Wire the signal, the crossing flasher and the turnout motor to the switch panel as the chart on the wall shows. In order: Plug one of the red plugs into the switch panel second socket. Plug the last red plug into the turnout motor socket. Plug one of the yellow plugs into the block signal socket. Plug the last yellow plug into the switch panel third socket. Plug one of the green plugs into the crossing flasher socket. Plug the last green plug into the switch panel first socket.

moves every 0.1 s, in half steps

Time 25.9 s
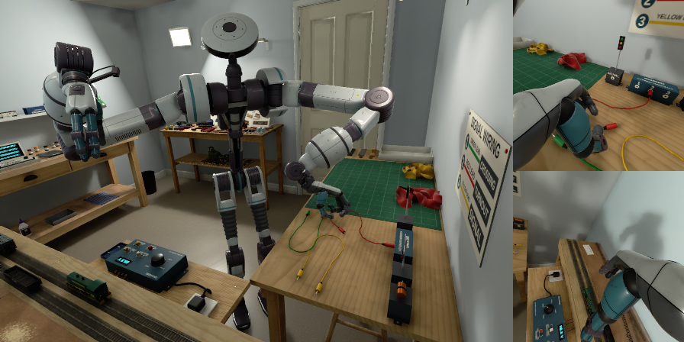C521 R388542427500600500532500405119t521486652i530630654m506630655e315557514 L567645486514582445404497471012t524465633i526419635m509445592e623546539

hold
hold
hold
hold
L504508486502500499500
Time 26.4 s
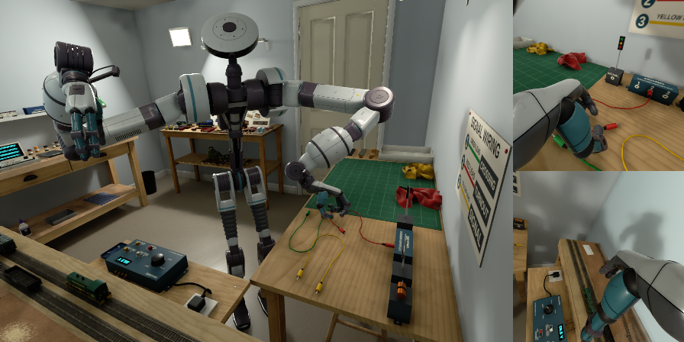C521 R388541427500600500532500405119t521486652i530630654m506630655e315557514 L568645486514582445404497471012t524465633i526419635m509445592e623546540

L510518471
L513524463
L513526466
L511530475
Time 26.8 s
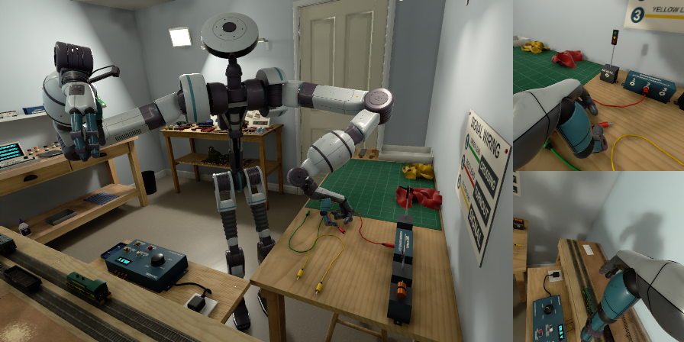C521 R388541427500600500532500405119t521486652i530630654m506630655e315557514 L570650479515583446404498471012t524465633i526419635m509445592e621547537

L507534484500502500500
L504530492
L502522496
L500512500
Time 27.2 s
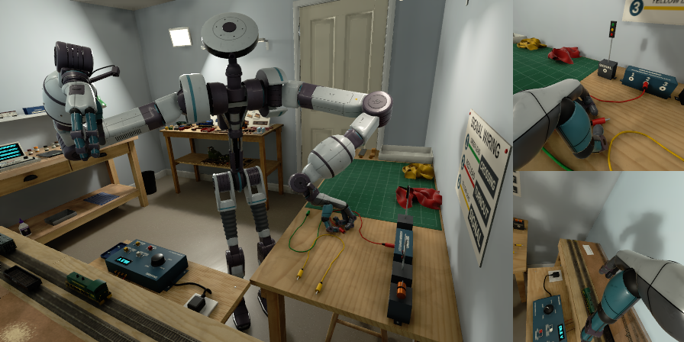C521 R388541427500600500532500405119t521486652i530630654m506630655e315556514 L571655477514583445404498472012t524465633i526419635m509445592e620550536

Lt500501500
Lt500498499i500503499m500500499
Lt500495499i501506499m500501496
Lt500492498i501508498
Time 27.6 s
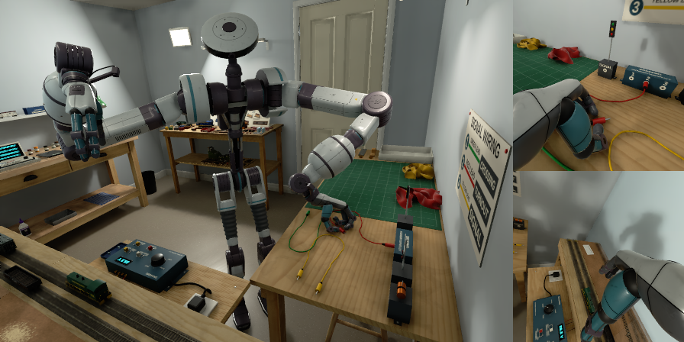C521 R388542427500600500532500405119t521486652i530630654m506630655e315557514 L570655477514583446404498472008t525462632i527422633m509446590e620550536

L502504499t500491498i501508498m500500496
L503500500t500492498i501507498m500500496
Lt500494499i501505499m500500496
Lm500500496
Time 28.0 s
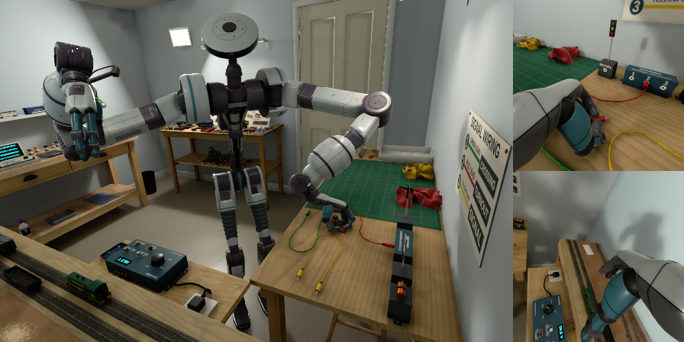C521 R389541427500600500532500405119t521486652i530630654m506630655e315557514 L571655477514583446404498472000t525456631i527428633m509446585e620550536

L500500500t499499500i500502500m500500496
Lt499499501i500502501m500500496
Li500503500m500500496
Lt500498500m500499497
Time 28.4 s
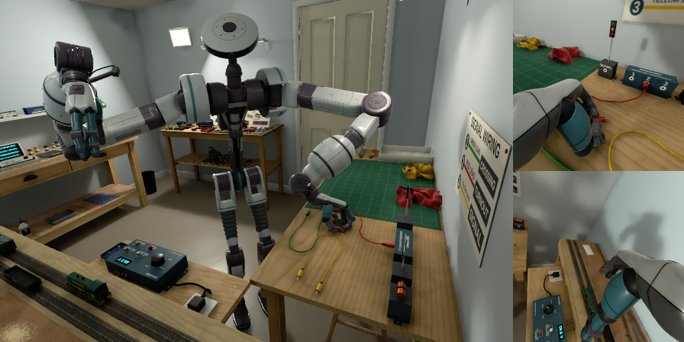C521 R388541427500600500532500405119t521486652i530630654m506630655e315557514 L571655477514583446404498472000t525456632i527428634m509446580e620550536

Lt500496499i501504499
Lt500495498i501505498m500498499
Lt500494498i501506498m500499499
Lt501493497i501507497
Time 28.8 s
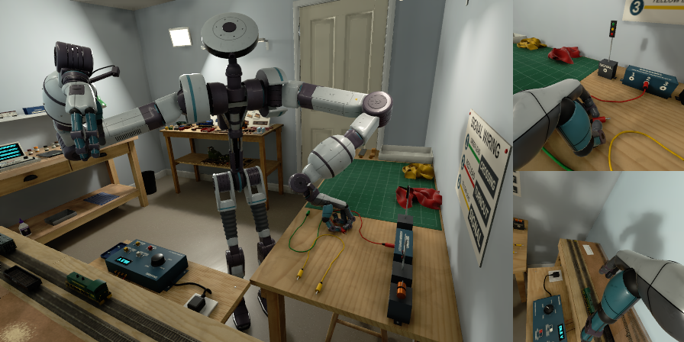C521 R388541427500600500532500405119t521486652i530630654m506630655e315557514 L571655477514583446404498472000t525455632i527428634m509444579e620550536

L500500500t501492497i501508496
L500486500
L500468497501498502500t501491497i502510496
L498446491501490502500t500494498i501507498e504468499
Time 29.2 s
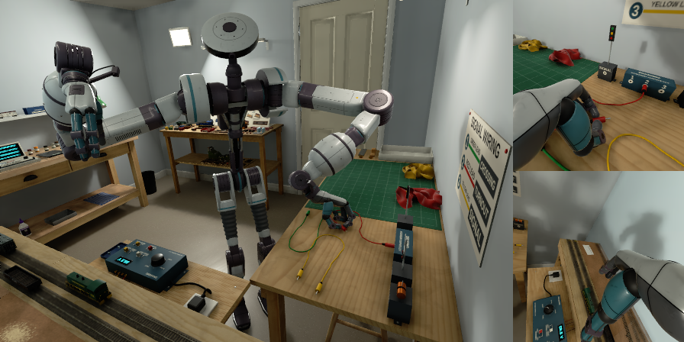C521 R389541427500600500532500405119t521486652i530630654m506630655e315557514 L571651477514583446405497470000t525455632i527429635m509444578e621548537

L494436484500484503500t500497499i500504499e498468491
L489446449498478504500t501496498e483480470
L483468418500474506500t501495498i501505497
L480484392500472506500t501493497i501506496
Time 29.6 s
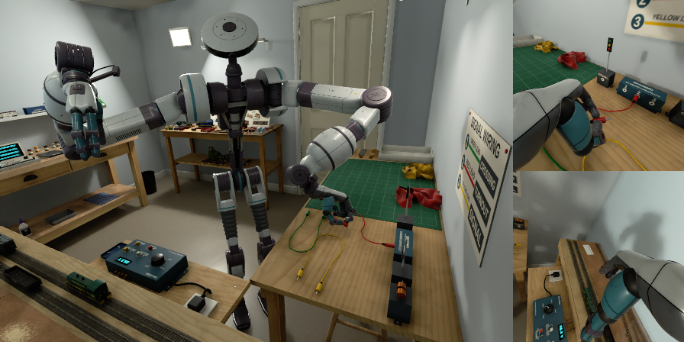C521 R388541427500600500532500405119t521486652i530630654m506630655e315556515 L568641466520583448411494455000t525455633i527429635m509444578e618544532

L480494386500472506500i501507496
L479500387497472505500t501491496i501508495
L478500390497472505500i502509495
L478498390497472505500
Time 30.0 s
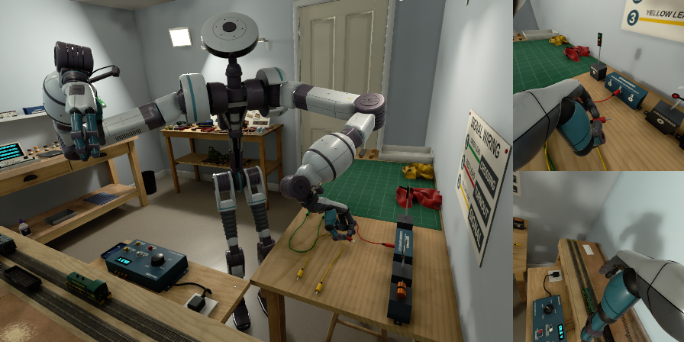C521 R389541427500600500532500405119t521486652i530630654m506630655e315556515 L564641442527584453422490438000t525455633i527429635m509444578e605548518

L481500390497472505500t502489495i502510494
L481502390495474504500
L480500389495474504500
L478500390494474505500
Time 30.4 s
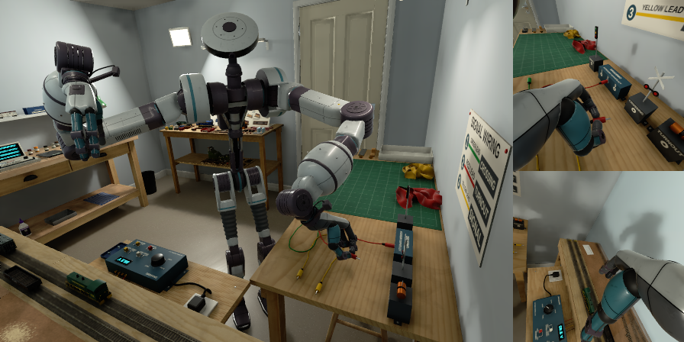C521 R389541427500600500532500405119t521486652i530630654m506630655e315556515 L560641420533584457437486424000t525455633i527429635m509444578e589553505

L480500392493474504500
L484502394494474502500
L487508401494476502500
L504526424494478502500
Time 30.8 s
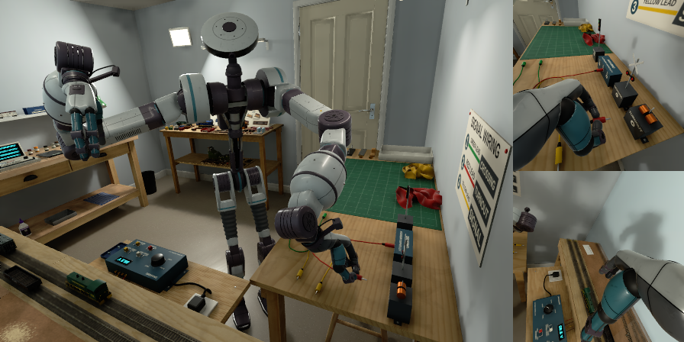C521 R388541427500600500532500405119t521486652i530630654m506630655e315556515 L557643399539584462453483414000t525455633i527429635m509444578e566557493

L519540448493482501500
L533532467494488500500
L537516479494494500500
L528502487
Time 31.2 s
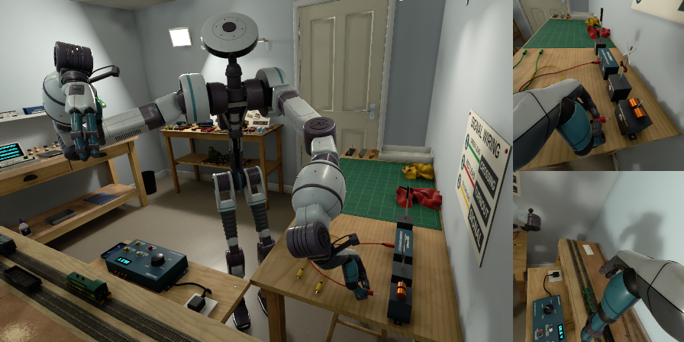C521 R388541427500600500532500405119t521486652i530630654m506630655e315556515 L563648392541583463461480410000t525455633i527429635m509444578e552562489

hold
Lt502491496i502509495
L500500500t501494498i501506497
L502500499t501496499i501505498
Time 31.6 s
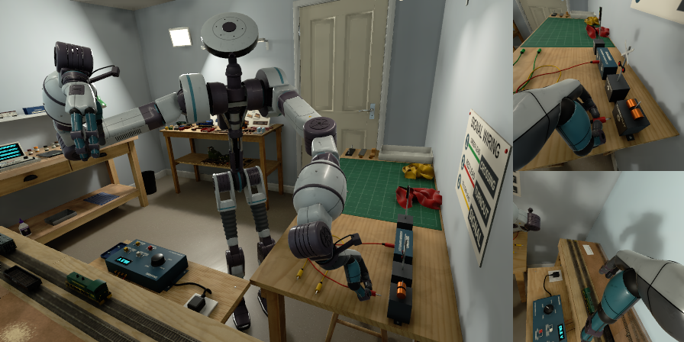C521 R388541427500600500532500405119t521486652i530630654m506630655e315556515 L563648392541583462460479411000t525455633i527429635m509444578e552562489

L509500495500502500500
L514498488500504497500
L514498488
L511498491500502500500t501495498i501505497
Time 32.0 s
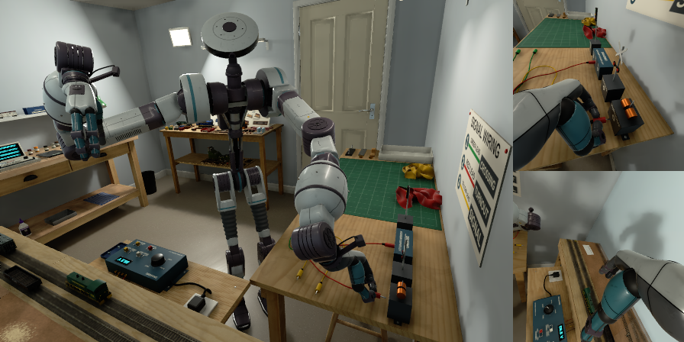C521 R389541427500600500532500405119t521486652i530630654m506630655e315556515 L566648390541583462458480411000t525455633i527429635m509444578e550562489

L509500495
L510500497
L509500495
L509500495
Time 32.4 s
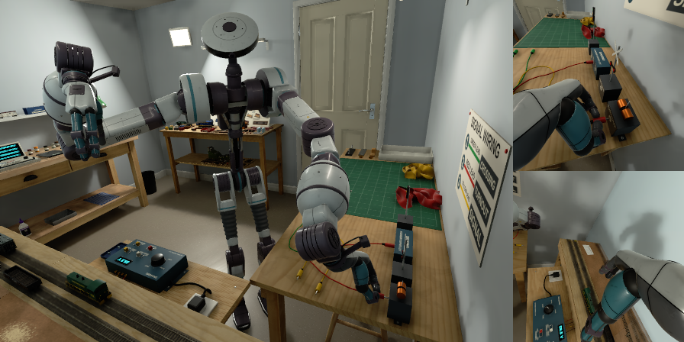C521 R389541427500600500532500405119t521486652i530630654m506630655e315556515 L567648389541583462458480411000t525455633i527429635m509444578e550562489

hold
L504500499t501494498i501507497
Lt501493497i501508496
Lt501492496
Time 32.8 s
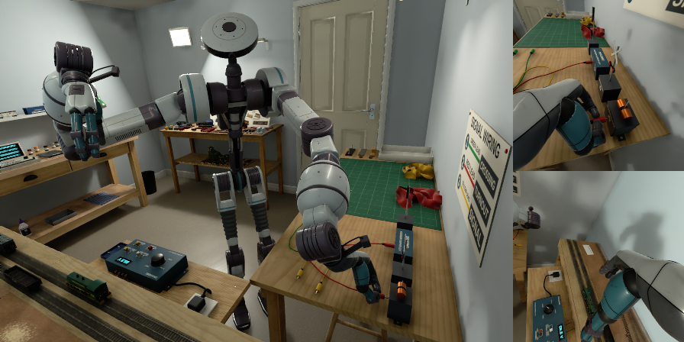C521 R388541427500600500532500405119t521486652i530630654m506630655e315556515 L568648389541583462458480412000t525455633i527429635m509444578e550562489

Lt502489495i502511494
L506500498500502500500t503483491i504516490m500500501
L512500495500506500500t503482490i504518489
L516500494t503481490i504519489
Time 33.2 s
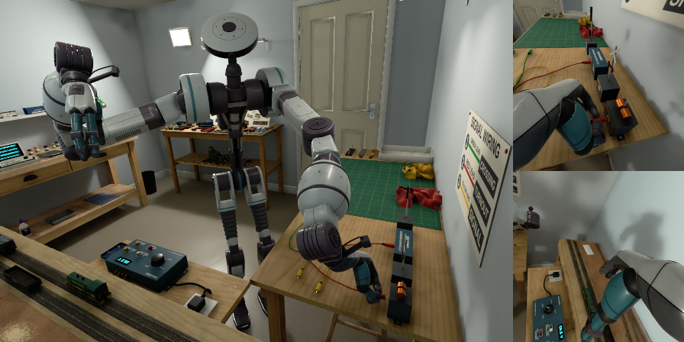C521 R388541427500600500532500405119t521486652i530630654m506630655e315556515 L569648389540583461456480413000t525455633i527429635m509444579e551562489

L518500493
L515500493m500500499
L516500491i504519488
L518500493
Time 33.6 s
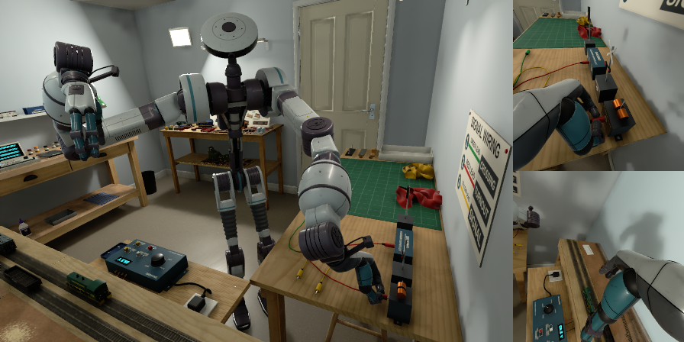C521 R388541427500600500532500405119t521486652i530630654m506630655e315556515 L569648388540583461456480413000t523454632i527428636m509444579e550562489

L519502492
L519502492
hold
L513500494
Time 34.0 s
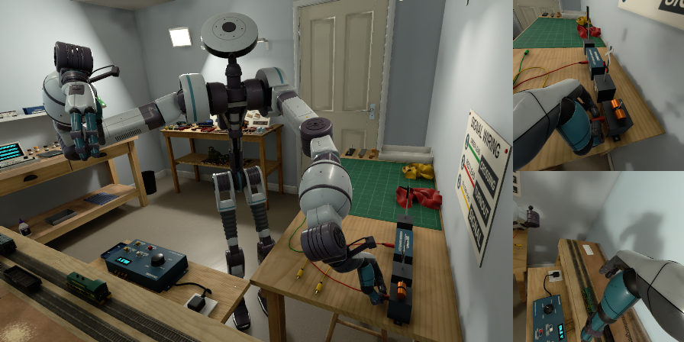C521 R388541427500600500532500405119t521486652i530630654m506630655e315556515 L570648388540583460456479413000t523454632i527428636m509444578e549563489

hold
hold
L509500498
L506500500
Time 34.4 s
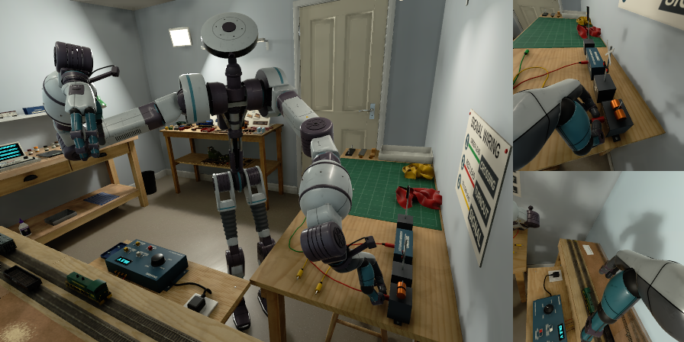C521 R388541427500600500532500405119t521486652i530630654m506630655e315556515 L570648388540583460456479413000t523454633i527428636m509444578e549563489

L501502502
L500500503
L497500503
L498500501
hold
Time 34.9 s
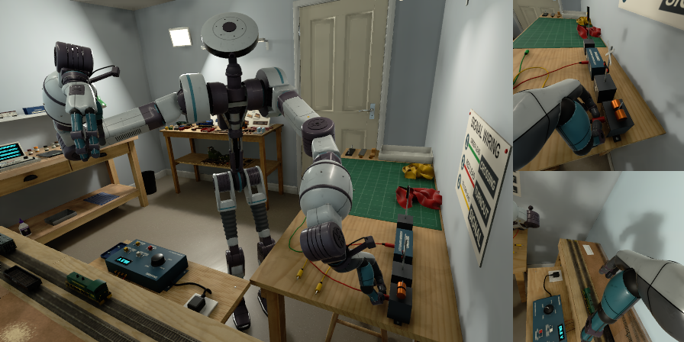C521 R389542427500600500532500405119t521486652i530630654m506630655e315556514 L570648388540583460456480413000t524454633i527428636m509444578e550562489

hold
L500500500t503491496i502511494
L503500500t499500500i500501500
Lt500501500i500499500
hold
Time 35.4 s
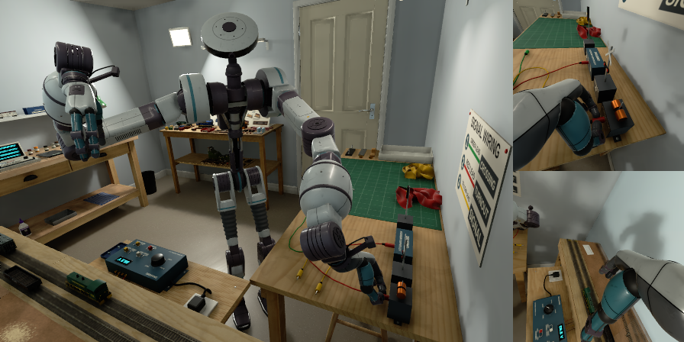C521 R388541427500600500532500405119t521486652i530630654m506630655e315556515 L570648388540583460456480413000t523456633i528428636m509444578e550562489

L502502499t501501500i500498500
L500498500
L494480502t500505500i499494500m500500501
L487462506500502500500t500510501i499492499m500501506
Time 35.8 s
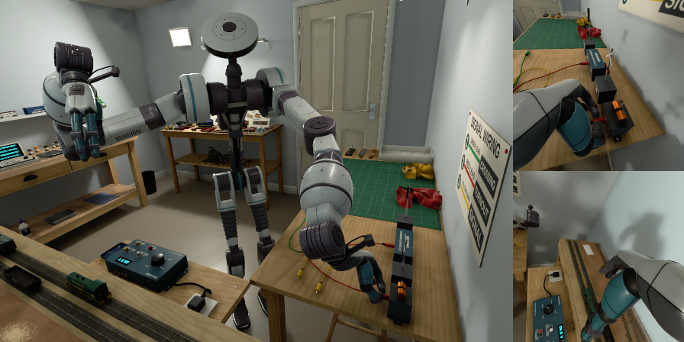C521 R388542427500600500532500405119t521486652i530630654m506630655e315557515 L570645388540583460456480413004t524458633i527424636m509444579e552562489

L482456510502512499500t500509500m500500507
L480466517503524497500t500505500i499497500m500500507
L477476519503532497500m500500507
L477480519504536499500m500501506
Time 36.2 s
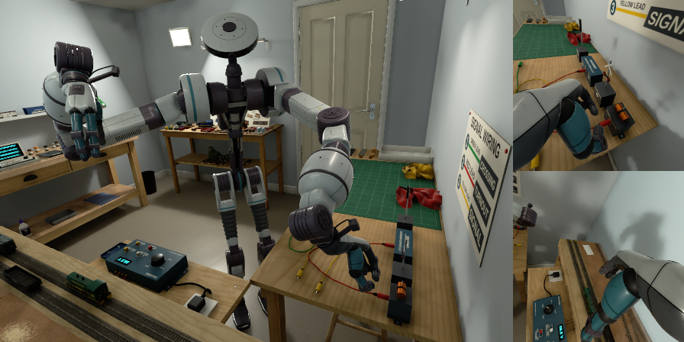C521 R388541427500600500532500405119t521486652i530630654m506630655e315557515 L565639391534582455441482422013t524465633i526419635m509445588e565555492

L477486519504540499500m500501506
L476488518503540497500
L474494519503540497500
L476496521503538497500
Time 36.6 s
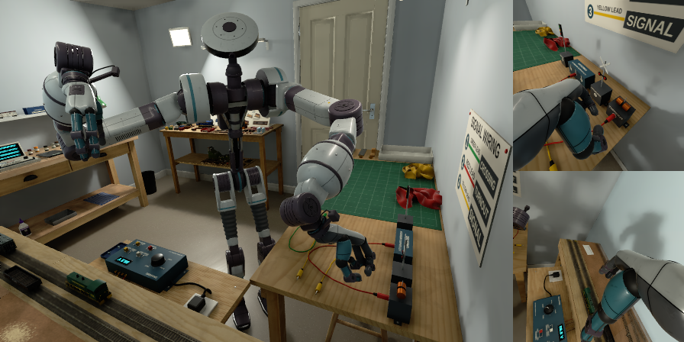C521 R388541427500600500532500405119t521486652i530630654m506630655e315557515 L559637395522583449420485442012t524465633i526419636m509446593e576549496

L477498522503540497500
L477500522503540497500
L477504522502540496500
L478508521502538496500
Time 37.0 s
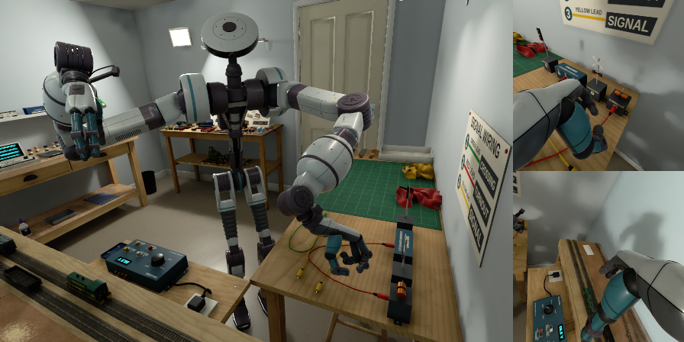C521 R389541427500600500532500405119t521486652i530630654m506630655e315557515 L554637400510583445407488466012t524465633i526419636m509446593e585545500

L478510521500538497500
L478508521500540497500
L480510522500540497500
L480512522500540497500
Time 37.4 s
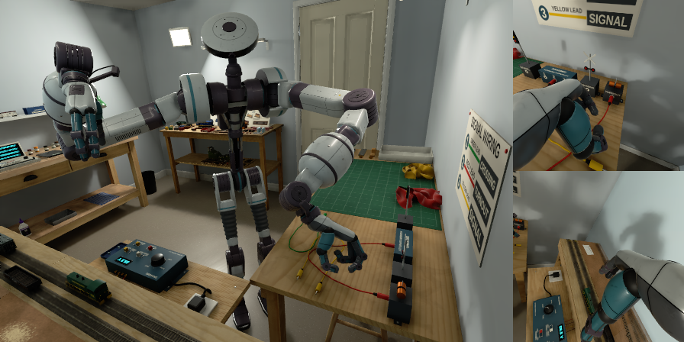C521 R388541427500600500532500405119t521486652i530630654m506630655e315557515 L549639404496583445401491493012t524465633i526419636m509446593e592542505

L481512521500540497500
L481512521499540496500
L481512521499540496500e528484521
L478514521497540497500e526484522
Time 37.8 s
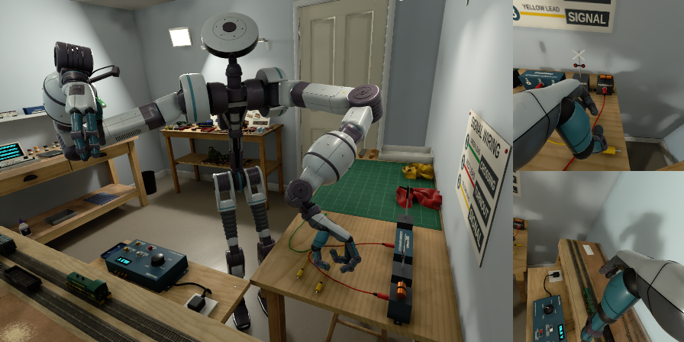C521 R389542427500600500532500405119t521486652i530630654m506630655e315557515 L544642409484583447403495522012t524465633i526419636m509446593e598540509

L481512521499540498500
L481512521499538498500
L481512521499534498500
L480514520499530498500
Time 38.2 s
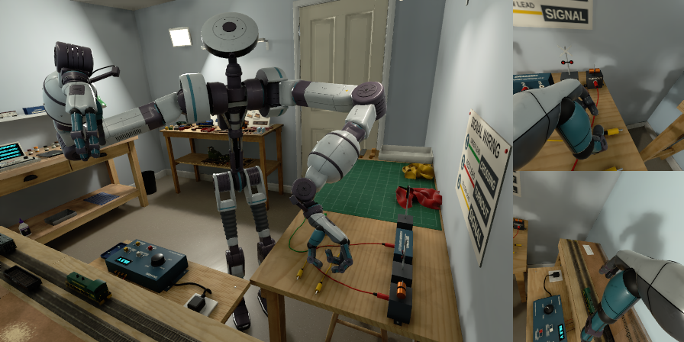C521 R389541427500600500532500405119t521486652i530630654m506630655e315557515 L540644413472583452411497546012t524465633i526419636m509446593e603538514

L486506512497518500500
hold
hold
L502500499500500500500
L500502497
